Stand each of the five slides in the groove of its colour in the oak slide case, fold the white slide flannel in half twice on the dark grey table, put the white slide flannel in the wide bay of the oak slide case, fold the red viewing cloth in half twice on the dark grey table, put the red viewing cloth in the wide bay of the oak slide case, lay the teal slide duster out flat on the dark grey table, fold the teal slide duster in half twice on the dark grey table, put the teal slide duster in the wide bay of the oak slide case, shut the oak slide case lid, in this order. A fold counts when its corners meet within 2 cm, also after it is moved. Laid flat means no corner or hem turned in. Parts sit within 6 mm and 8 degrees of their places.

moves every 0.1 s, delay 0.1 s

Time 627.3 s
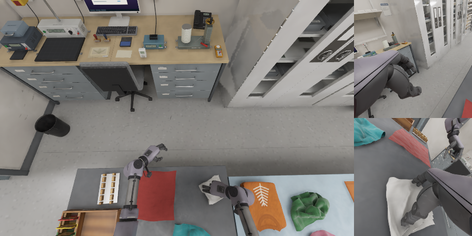C565 R557741239499600500402499522096t511491623i526603625m505604625r489541566l473538560e574644174 L480723293547588509461530413043t515482624i523424625m505424625r489460566l473463559e454653196

R500500504499491500500
R499501503499492500500
R499501504500492500500
R499500503500492500500
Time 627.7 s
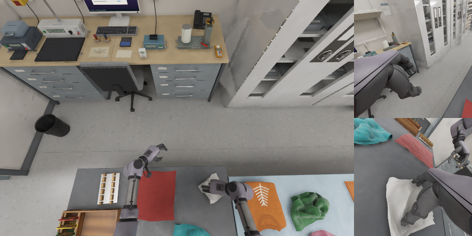C565 R557741241499600500400499509096t511491623i526603625m505604625r489541566l473538560e574646178 L480723293547588510461530413043t515482624i523424625m505424625r489460566l473463559e454653196

R499500504500491500500
R499501504500491500500
R499501504500492500500
R500500504500492500500
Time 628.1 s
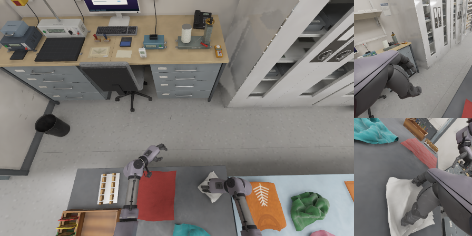C565 R557741242499600500400499496096t511491623i526603625m505604625r489541566l473538560e573648182 L480723293547588510461530413043t515482624i523424625m505424625r489460566l473463559e454653196

R500500503500492500500
R499501503500492500500
R499501502
hold
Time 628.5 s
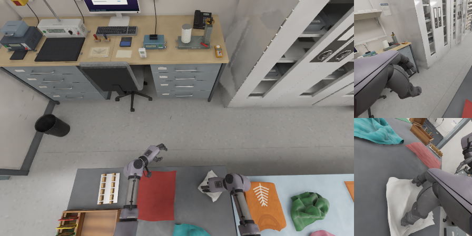C565 R557741244499600500401499486096t511491623i526603625m505604625r489541566l473538560e571649185 L480723293547588510461530413043t515482624i523424625m505424625r489460566l473463559e454653196

hold
R500497500
R500493500
R500492500
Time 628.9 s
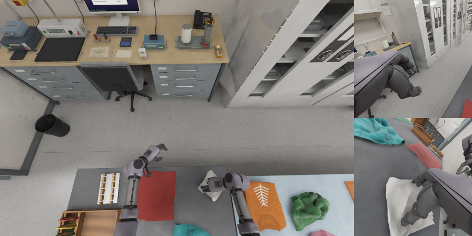C565 R556741244499600500401499483096t511491623i526603625m505604625r489541566l473538560e571649185 L480723293547588509461530413043t515482624i523424625m505424625r489460566l473463559e454653196

R500492500
R500492500
R501492500
R500495500
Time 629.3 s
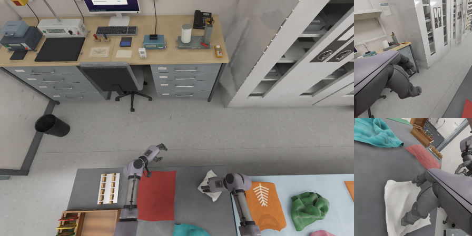C565 R556737244499600500401499483096t511492623i526603625m505604625r489541566l473538560e572649183 L480723293547588509461530413043t515482624i523424625m505424625r489460566l473463559e454653196

R500498500500499500500
hold
hold
Rt501509501i500505498m500492500
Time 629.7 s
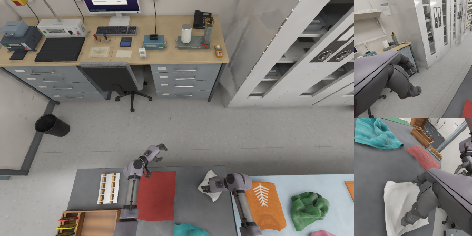C565 R557736244499600500402499483096t511492623i526603625m505604625r489541566l473538560e572648183 L480723293547588509461530413043t515482624i523424625m505424625r489460566l473463559e454653196

Rt502517502i500499500m500489501
Rt503524503i499489503m500489501
Rt503521502i499489503m500491501
Rt503520500i499489502m500491500
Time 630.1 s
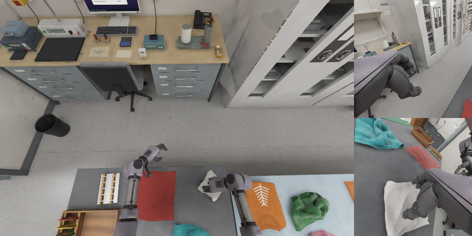C565 R557736244499600500402499483073t513508626i525598627m505593626r489541566l473538560e572648183 L480723293547588509461530413043t515482624i523424625m505424625r489460566l473463559e454653196

Rt503521498i499491501m500491500
Rt503517498i499492501m500492500
Ri499493500m500492500
Rm500492500
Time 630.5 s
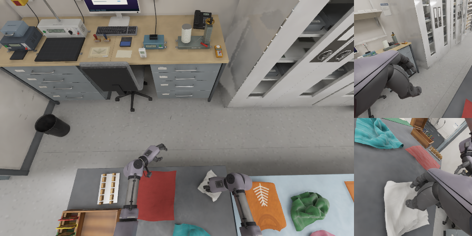C565 R557736244499600500402499483035t517534625i524585629m505582626r489541566l473538560e572648183 L480723293547588509461530413043t515482624i523424625m505424625r489460566l473463559e454653196

Ri500497500m500493500
Ri500495500m500493500
Rm500492499
R500500501m500493499
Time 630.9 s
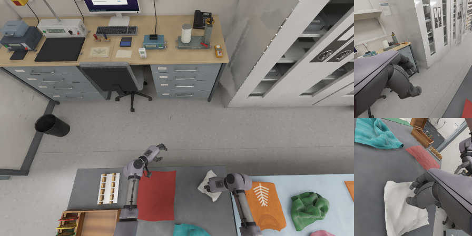C565 R557736244499600500402499483023t518538625i523579629m505573626r489541566l473538560e572648183 L480723293547588509461530413043t515482624i523424625m505424625r489460566l473463559e454653196

R499500503499498500500
R497500506499495499500
R496499508499494499500i500499499
R496499509499493499500
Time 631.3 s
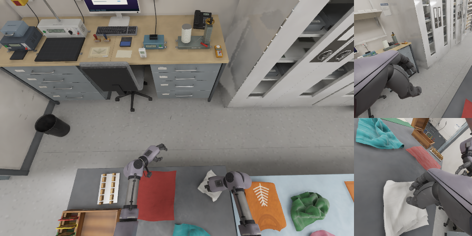C565 R556736245500600499402500479018t518538625i523576629m505566625r489541566l473538560e571649185 L480723293547588509461530413043t515482624i523424625m505424625r489460566l473463559e454653196

R496500509499492499500i500498499
R495500510499492500500i500496499
R495499511499491500500i500495499
R496499511498491499500i500496499
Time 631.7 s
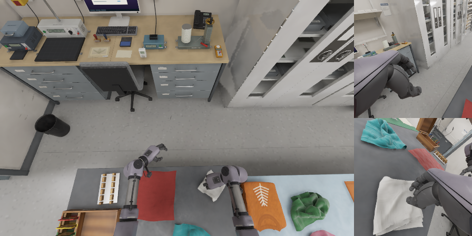C565 R554736249501600498405500468016t518538625i523573627m505566625r489541566l473538560e567652191 L480723293547588510461530413043t515482624i523424625m505424625r489460566l473463559e454653196

R495499511498491499500i500496499
R495499511499490499500i500497499
R495499511499490499500
R495499511498491499500i500499499
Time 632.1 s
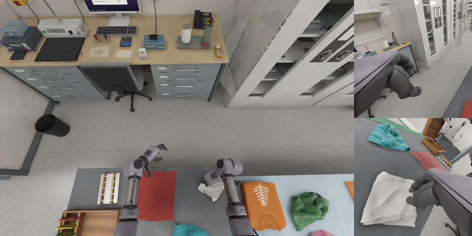C565 R552735254502600496411500455013t518538625i522567626m505566625r489541566l473538560e562653199 L480723293547588510461530413043t515482624i523424625m505424625r489460566l473463559e454653196

R495499511498491499500
R495499511499491499500
R496500509499492499500
R497500508499493499500
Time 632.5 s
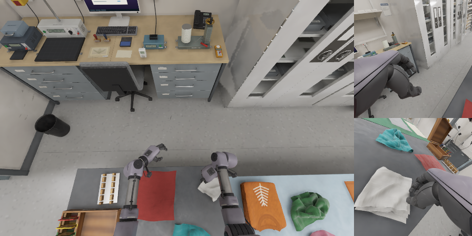C565 R550735259504600494418500443013t518538625i522566625m505566625r489541566l473538560e557654207 L480723293547588510461530413043t515482624i523424625m505424625r489460566l473463559e454653196

R496499508499494499500
R496499507499494500500
hold
hold
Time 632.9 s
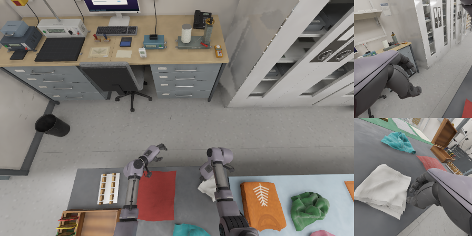C565 R549735262505600493424500435013t518538625i522566625m505566625r489541566l473538560e553654213 L480723293547588510461530413043t515482624i523424625m505424625r489460566l473463559e454653196

R500500500
hold
hold
hold
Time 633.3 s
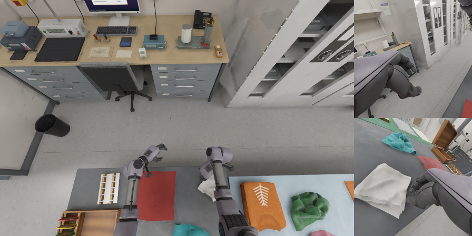C565 R549735262505600493424500435013t518538625i522566625m505566625r489541566l473538560e553654213 L480723293547588509461530413043t515482624i523424625m505424625r489460566l473463559e454653196

R504501502499498500500
R508502504498496500500
R510503506498495501500
R509503506498495501500
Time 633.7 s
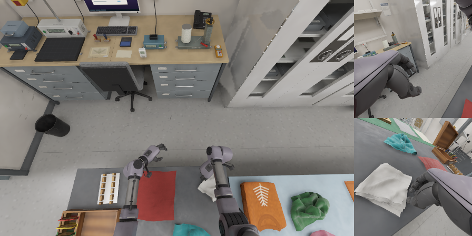C565 R550735263505600492426499433013t518538625i522566625m505566625r489541566l473538560e554654216 L480723293547588509461530413043t515482624i523424625m505424625r489460566l473463559e454653196

R509503505498496501500
R508503505499496501500
R508503505499495501500
R508503505498495501500
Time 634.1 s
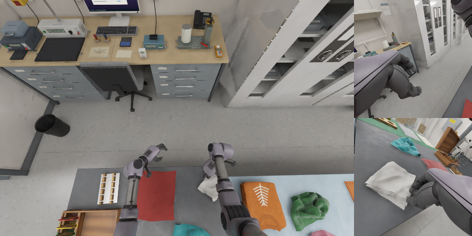C565 R554737265504599490431495428013t518538625i522566625m505566625r489541566l473538560e556654221 L480723293547588510461530413043t515482624i523424625m505424625r489460566l473463559e454653196

R509503506498495501500
R509503505498496501500
R505504503
R501506501500499500500
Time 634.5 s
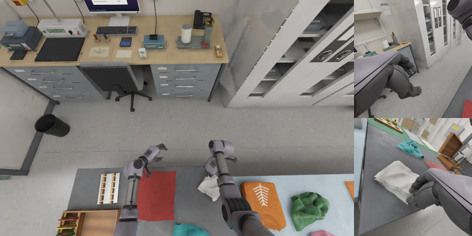C565 R558738267503599487436492423013t518538625i522566625m505566625r489541566l473538560e558653228 L480723293547588510461530413043t515482624i523424625m505424625r489460566l473463559e454653196

R500507500
R500506500
R500504500
R500504500
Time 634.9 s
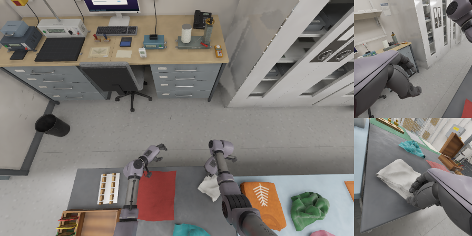C565 R558740268503599487437492423013t518538625i522566625m505566625r489541566l473538560e558652230 L480723293547588509461530413043t515482624i523424625m505424625r489460566l473463559e454653196

R499503500
R500503500
hold
Rt500499500
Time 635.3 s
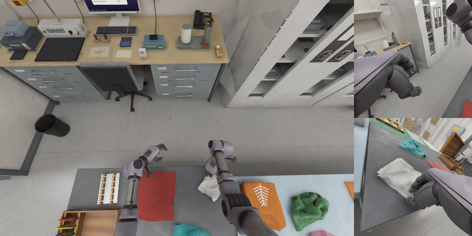C565 R558742268503599487437492423013t518538625i522566625m505566625r489541566l473538560e558652231 L480723293547588509461530413043t515482624i523424625m505424625r489460566l473463559e454653196

Rt499498500
hold
Ri500495500m500495501
Rt500499500
Rt500501500i500495500m500495501
Rt500501500i500495500m500494500
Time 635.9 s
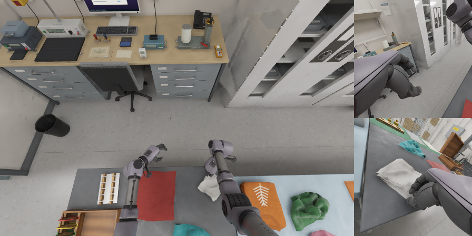C565 R558741268503599487437492423010t518537624i522563625m505561625r489541566l473538560e558652231 L480723293547588509461530413043t515482624i523424625m505424625r489460566l473463559e454653196

Ri500495500m500493499
Ri500495500m500493499
Ri499494499
Ri499494499
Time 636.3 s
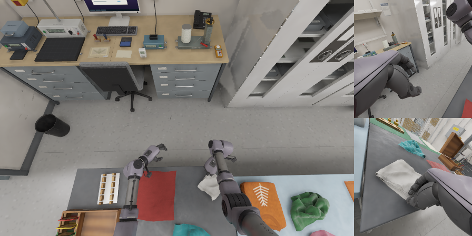C565 R558741268503599487437492423004t518537625i521558625m505554624r489541566l473538560e558652231 L480723293547588509461530413043t515482624i523424625m505424625r489460566l473463559e454653196

hold
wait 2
R500501500
R500499500
R500497500
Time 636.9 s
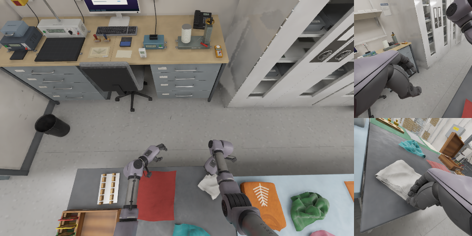C565 R558741268503599487437492423001t518537625i521554625m505552624r489541566l473538560e558652231 L480723293547588509461530413043t515482624i523424625m505424625r489460566l473463559e454653196

R500496500
R500495500
R499495499
R497496497500503500500
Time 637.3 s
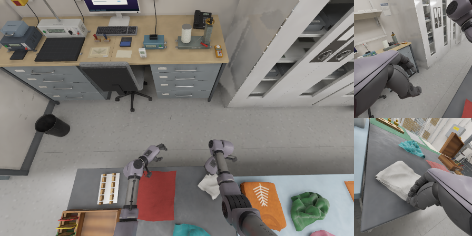C565 R558740268503599487437492423000t518538624i521553624m505552624r489541566l473538560e558653229 L480723293547588509461530413043t515482624i523424625m505424625r489460566l473463559e454653196

R493497496501506499500
R492496495502507499500
R491496495502507499500
R492496495502507499500
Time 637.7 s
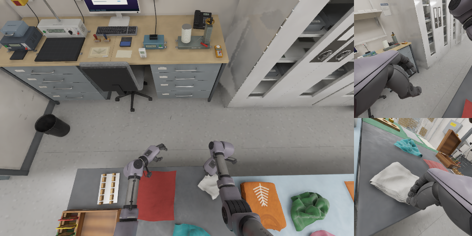C565 R556738266504599488432494427000t518538624i521553624m505552624r489541566l473538560e557653224 L480723293547588509461530413043t515482624i523424625m505424625r489460566l473463559e454653196

R492496496502507499500
R492496495502507499500
R492496495502507499500
R492496495502507499500
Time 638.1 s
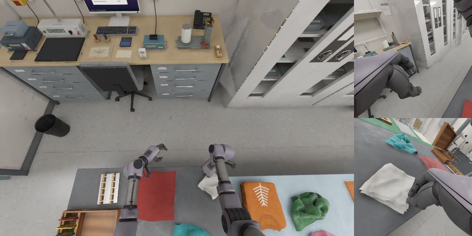C565 R552736264504600491424497435000t518538624i521553624m505552624r489541566l473538560e556654217 L480723293547588509461530413043t515482624i523424625m505424625r489460566l473463559e454653196

R492497496501506499500
R495498497501504500500
hold
hold
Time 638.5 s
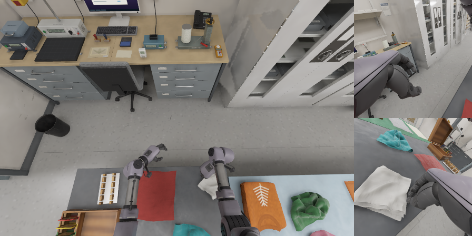C565 R549735263505600493419500441000t518538624i521553624m505552624r489541566l473538560e555654212 L480723293547588509461530413043t515482624i523424625m505424625r489460566l473463559e454653196

hold
Rt499491500i500505500m500506500
Rt498486501m500505500
Rt497478502i500505501m500505500
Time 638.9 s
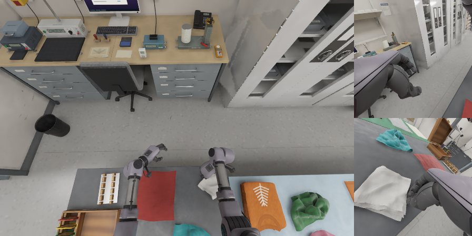C565 R549735263504600493419500442007t517533625i521555624m505555624r489541566l473538560e555654212 L480723293547588509461530413043t515482624i523424625m505424625r489460566l473463559e454653196

Rt497477501i501506501m500506500
Rt497480500i501506501m500506501
Rt498484499i501506500m500507501
Rt498488499i501507501m500507501
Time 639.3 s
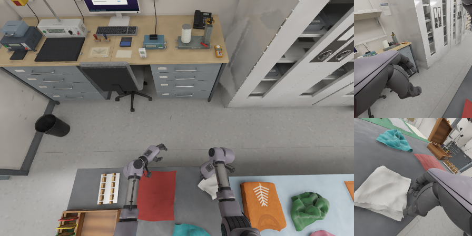C565 R549735263504600493419500442041t513507626i522562625m505562624r489541566l473538560e555654212 L480723293547588509461530413043t515482624i523424625m505424625r489460566l473463559e454653196

Rt498490499i501507501m500507501
Rt499494499i501508501m500507501
Ri501507500m500507500
Ri501507500m500507500
